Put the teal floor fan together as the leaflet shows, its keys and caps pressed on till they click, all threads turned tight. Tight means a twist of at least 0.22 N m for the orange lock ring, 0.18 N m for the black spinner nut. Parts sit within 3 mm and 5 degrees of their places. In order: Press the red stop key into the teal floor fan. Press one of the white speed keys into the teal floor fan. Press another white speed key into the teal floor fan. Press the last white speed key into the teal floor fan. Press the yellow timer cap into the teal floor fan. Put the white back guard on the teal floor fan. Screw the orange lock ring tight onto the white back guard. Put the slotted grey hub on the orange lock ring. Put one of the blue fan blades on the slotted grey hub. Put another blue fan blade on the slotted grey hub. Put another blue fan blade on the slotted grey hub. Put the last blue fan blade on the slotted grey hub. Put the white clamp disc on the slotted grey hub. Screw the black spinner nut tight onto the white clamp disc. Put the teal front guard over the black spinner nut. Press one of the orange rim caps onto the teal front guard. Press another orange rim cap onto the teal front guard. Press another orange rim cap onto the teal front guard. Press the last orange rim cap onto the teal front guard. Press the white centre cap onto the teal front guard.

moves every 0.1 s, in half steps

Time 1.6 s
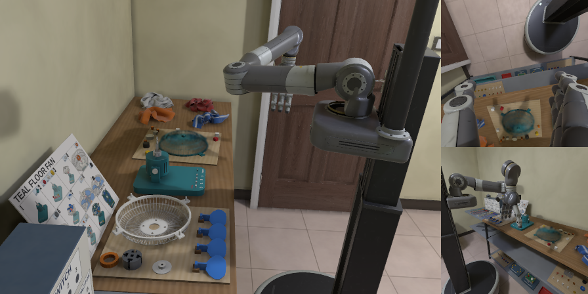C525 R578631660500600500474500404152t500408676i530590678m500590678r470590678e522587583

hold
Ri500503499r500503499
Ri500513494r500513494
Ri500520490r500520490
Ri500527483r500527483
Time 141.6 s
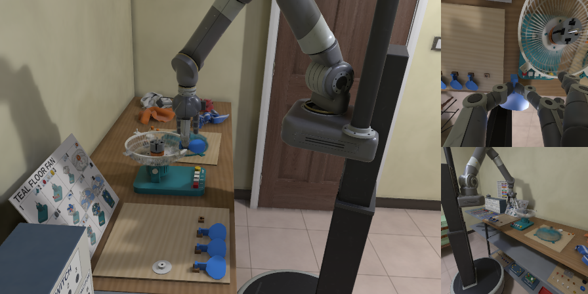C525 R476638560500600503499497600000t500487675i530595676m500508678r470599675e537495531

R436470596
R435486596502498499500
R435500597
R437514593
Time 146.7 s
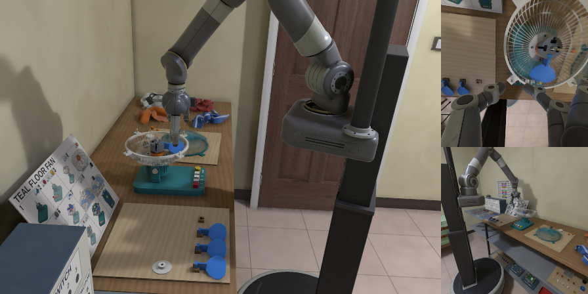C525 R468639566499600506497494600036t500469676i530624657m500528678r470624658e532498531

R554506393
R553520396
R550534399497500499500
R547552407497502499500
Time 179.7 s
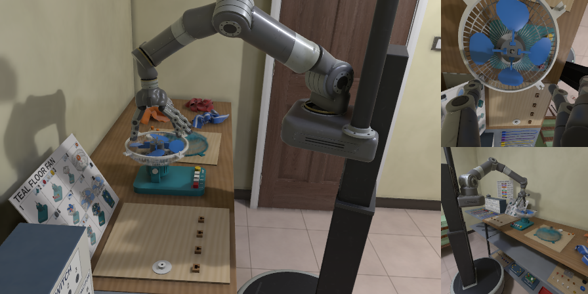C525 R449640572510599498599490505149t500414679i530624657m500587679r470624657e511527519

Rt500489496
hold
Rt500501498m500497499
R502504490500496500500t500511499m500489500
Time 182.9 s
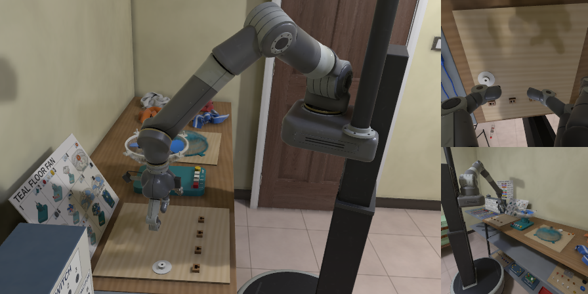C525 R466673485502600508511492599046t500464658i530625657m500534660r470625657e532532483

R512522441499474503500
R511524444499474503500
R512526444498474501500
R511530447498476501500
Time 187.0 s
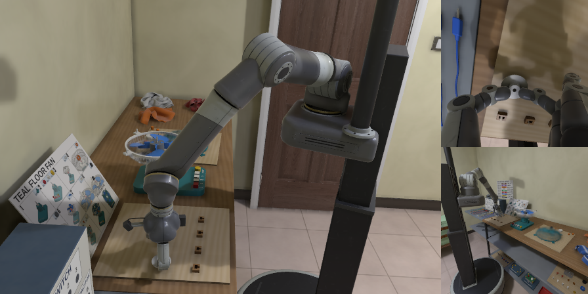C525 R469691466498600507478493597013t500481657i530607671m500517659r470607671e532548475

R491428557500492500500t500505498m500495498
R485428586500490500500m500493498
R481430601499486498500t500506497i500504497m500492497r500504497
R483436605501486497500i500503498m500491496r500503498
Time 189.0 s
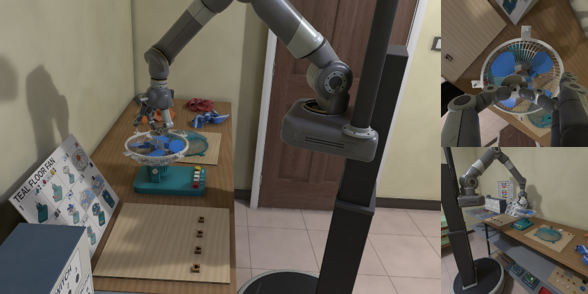C525 R449642582495600504431494572013t500482658i530601674m500518660r470595676e521507547

R491522557501494502500
R494514540501494502500
R497506521
hold
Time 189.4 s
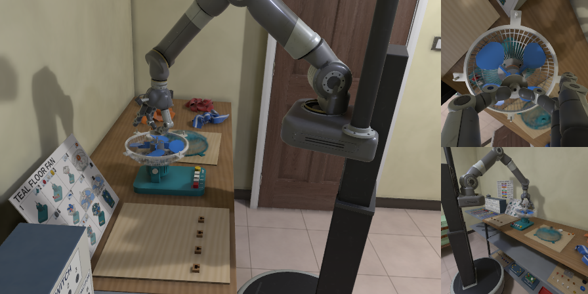C525 R447644589494600504428493570013t500482658i530601674m500518660r470595676e518510553

hold
hold
hold
R500504500503500501500
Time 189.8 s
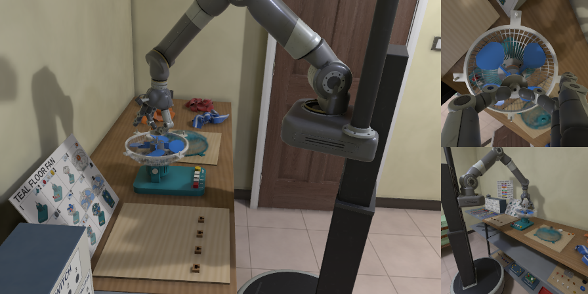C525 R447644589494600505429493570013t500482658i530601674m500518660r470595676e518510553

R502508499
R502510499503500501500
R500512500
R500512500
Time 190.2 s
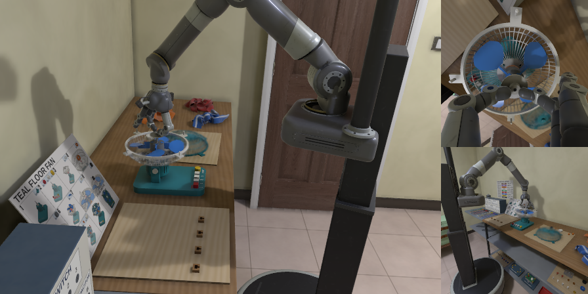C525 R448647589493600506429491569013t500482658i530601674m500518660r470595676e517511552

R499512498
R500512500
R500514500
R500516500
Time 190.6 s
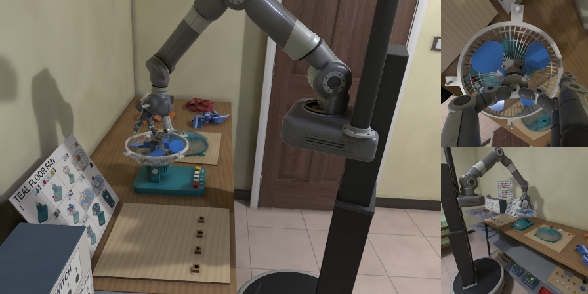C525 R448650589494600506429491569013t500482658i530601674m500518660r470595676e516512552

R500518500
R500516500
R501514502
R500510500501500502500
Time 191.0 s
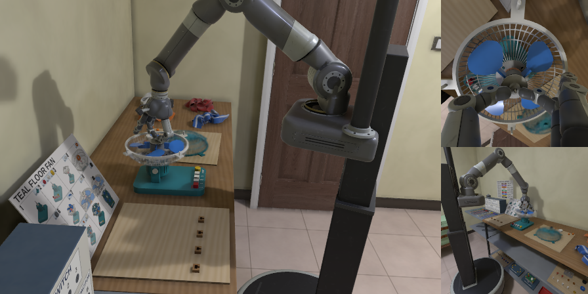C525 R448653589493600506429491570013t500482658i530601674m500518660r470595676e514514553

R500506500
hold
hold
Rt500504498i500503498m500494497
R502498499t500499500i500501500m500499500
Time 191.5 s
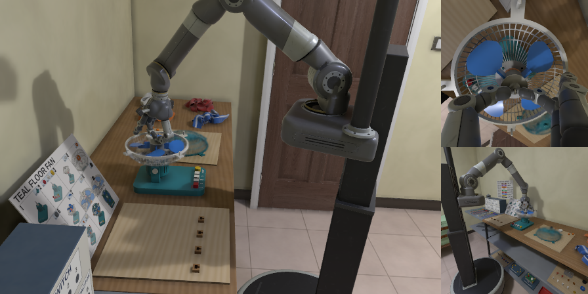C525 R448654589493600507429490569013t500482658i530601675m500518660r470595676e514515553

Rt500498500m500502500
R500496500t500497500m500503500
R500482500t500494500i500503498m500506500r500504498e505492491
R504464498500496500500t500486502i500513492m500513500r500517491e515480489
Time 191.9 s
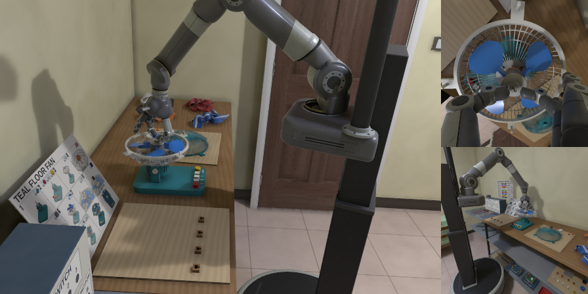C525 R448651589493600506428490569021t500478658i530603673m500522660r470597675e515514552

R519450484499480498500t500484501m500514500r500520489
R540444468498462496500i500512491r500516490
R562444454498442496500i500512491r500513491
R579450441497426495500i500510492r500510492
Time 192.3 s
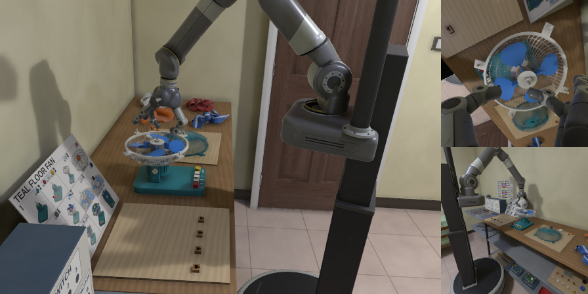C525 R458639581493600503409492540047t500464658i530619662m500534661r470619662e526502552

R583456437497420493500t500499500i500507494r500507494
R582460435498418492500r500504497
R584460434501418493500i500502498
R582462435501420493500
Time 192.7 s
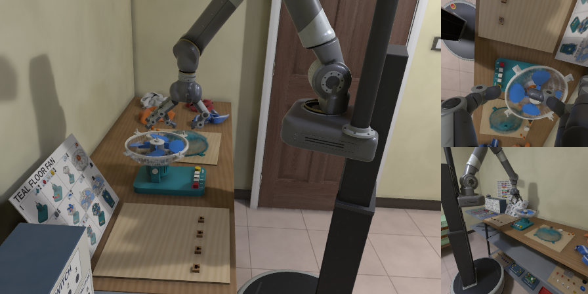C525 R477630566496600500403496478048t500463658i530624657m500535661r470625657e543489553

R575466443501430493500
R560474454501442493500
R543480465499458494500
R528486476500472496500
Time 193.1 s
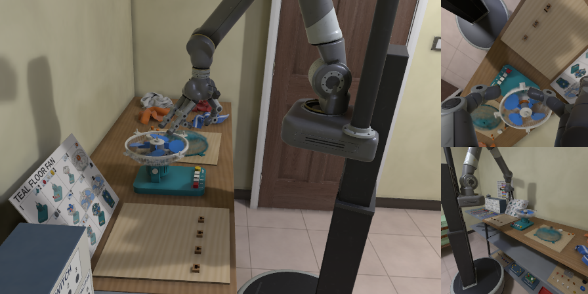C525 R489624557499600500419499441048t500463658i530625657m500535661r470625657e556483551

R515494489501486497500
hold
R500500500499500498500
hold
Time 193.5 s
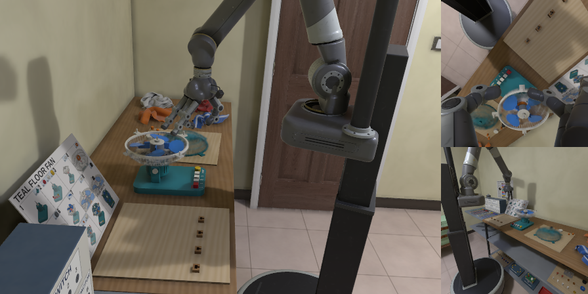C525 R490624556500600500422500438048t500463658i530625657m500535661r470624657e558482551

R500500500
B499500496
B499500488
B498500479
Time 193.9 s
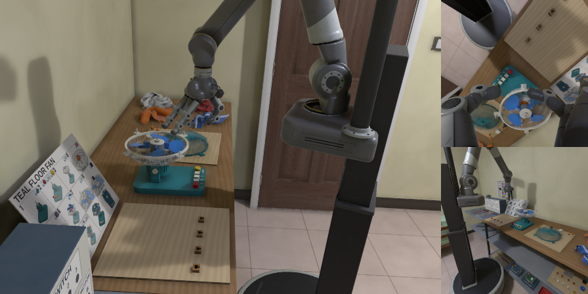C525 R491624558500600500420500440048t500463658i530625657m500535661r470624657e558482551

B497500471
R501500502 B496500464
B495500457
R501500502 B494500449
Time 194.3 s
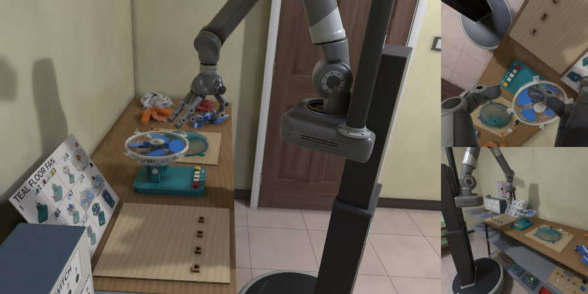C525 R496624571500600500413500450048t500463658i530625657m500535661r470624657e561482556

B493500443
B492500437
B492500433
B492501428
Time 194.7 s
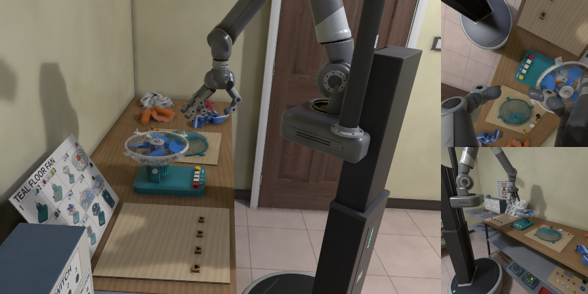C525 R507624591500600500405500468048t500463658i530625657m500535661r470624657e567482563

R501500501 B491501424
B491501423
B491501421
B491501420
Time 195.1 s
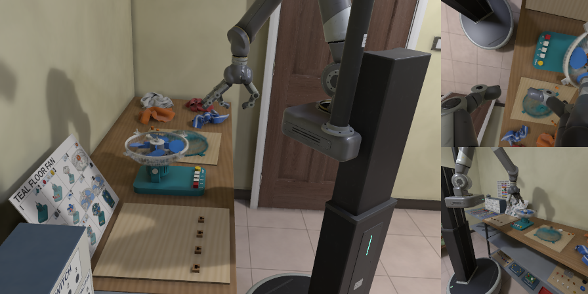C525 R525624612500600500400500492048t500463658i530625657m500535661r470624657e577482569

B491501420
B491501421
B491501423
B491501426
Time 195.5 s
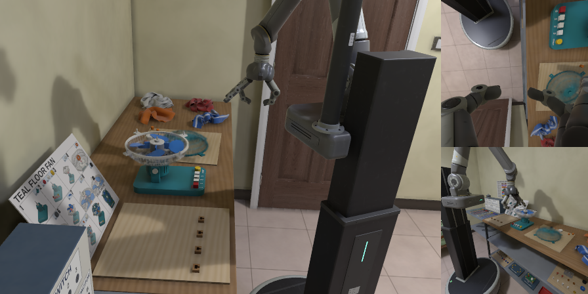C525 R548624627500600500401500517048t500463658i530625657m500535661r470624657e588482574

B491501429
B492501433
B493501438
B494501444
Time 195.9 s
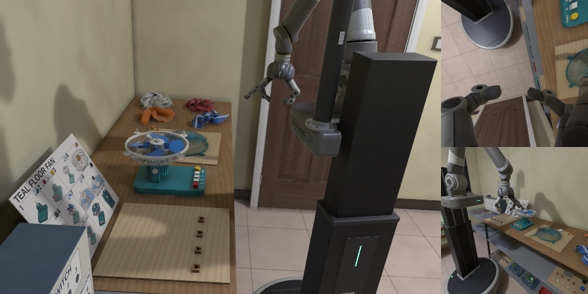C525 R569624635500600500407500536048t500463658i530625657m500535661r470624657e598482575

R498500500 B494500450
B495500457
B496500464
B497500472
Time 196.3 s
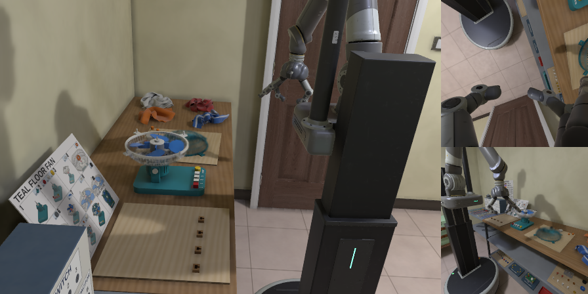C525 R583624638500600500412500548048t500463658i530625657m500535661r470624657e604482575

B498500480
B499500488
R498500500 B501500495
B506500499
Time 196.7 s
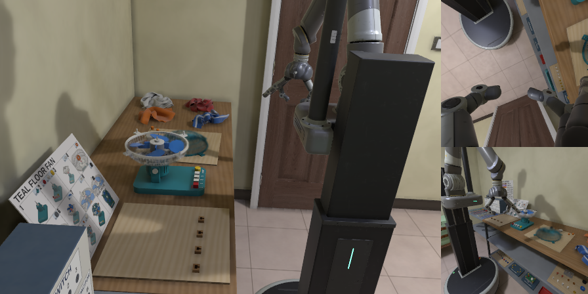C525 R586624639500600500414500550048t500463658i530625657m500535661r470624657e606482575

B516500501
B526500500
B535500499
B543500499
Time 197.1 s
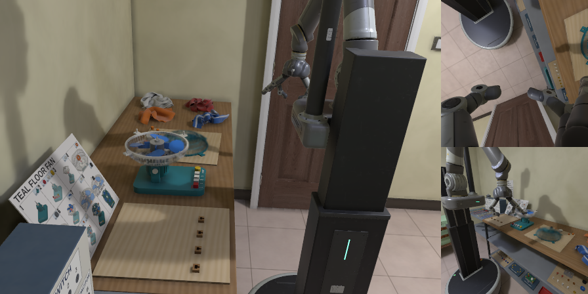C525 R586624652500600500413500550048t500463658i530625657m500535661r470624657e606482585

B551500499
B557500499
B562500499
B565500500
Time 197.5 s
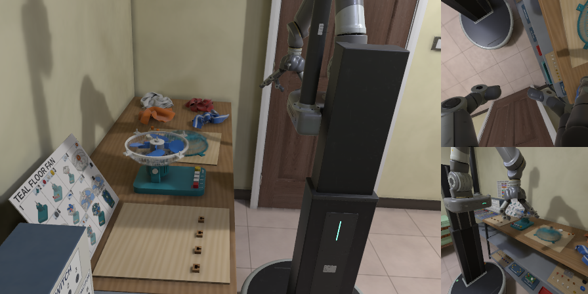C525 R586624678500600500414500550048t500463658i530625657m500535661r470624657e606482610

B566500500
B566500500
B565500500
B563500500
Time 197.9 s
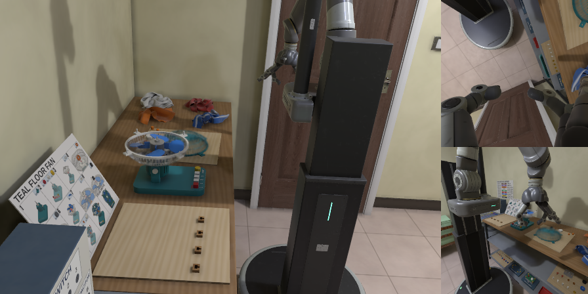C525 R586624707500600500414500550048t500463658i530625657m500535661r470624657e606482639

B558500500
B552500500
B546500500
B538500500
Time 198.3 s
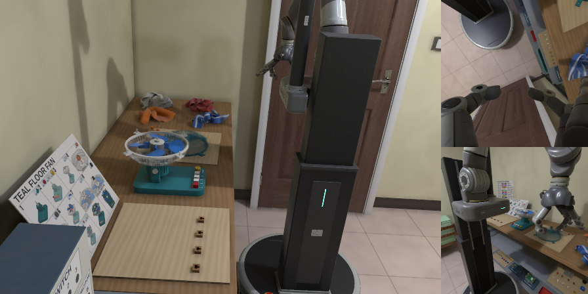C525 R586624730500600500414500550048t500463658i530625657m500535661r470624657e606482663

B528500500
B518500500
B509500500
B503500503
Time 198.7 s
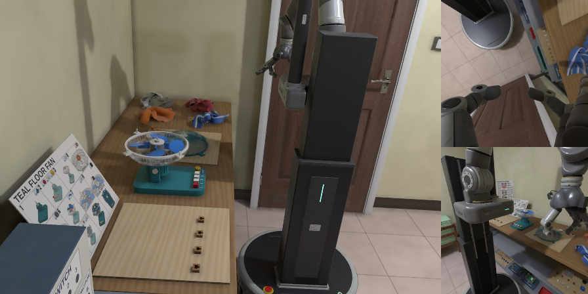C525 R586624737500600500414500550048t500463658i530625657m500535661r470624657e606482672

B501500510
B501500519
B503500527
R498500498 B504500535
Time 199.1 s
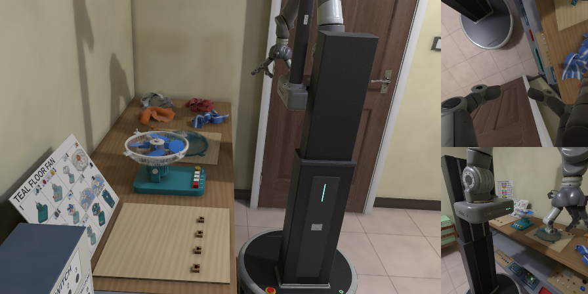C525 R579624736500600500411500545048t500463658i530625657m500535661r470624657e604482673

R498500500 B505500542
B505500549
B506500555
B507500561
